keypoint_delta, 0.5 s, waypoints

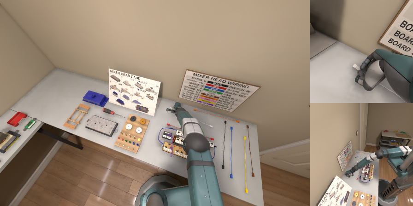R 156 934 513, -27 96 13, 42 0 91, 0, tips 18 37 107, 18 58 108, 7 43 69. Base. Head 82 58. Camera 931, 0 85 53, 100 0 0

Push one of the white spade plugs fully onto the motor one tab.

R500488500500500498500500498t504527480i506476480m500500495 B500500500
